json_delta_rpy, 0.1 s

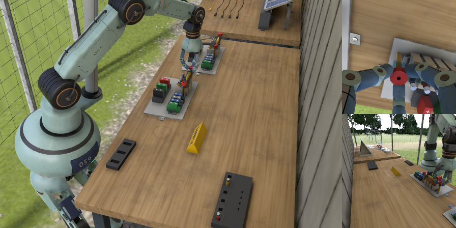R 164 577 96, 1 1 -100, 5 -100 0, 19, tips 0 -18 146, 15 9 147, -15 9 146. Base. Camera 929 -682 935, -46 65 -60, 82 57 0

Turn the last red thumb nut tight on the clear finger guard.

{"arm": {"rotation": {"roll": 0.0, "pitch": 0.0, "yaw": 1.8}, "grip": 0.13, "thumb": {"thumb_x": 0.0, "thumb_y": -3.1, "thumb_z": 1.0}, "index": {"index_x": 4.0, "index_y": 2.1, "index_z": 1.0}, "middle": {"middle_x": -4.1, "middle_y": 2.0, "middle_z": 1.0}}}
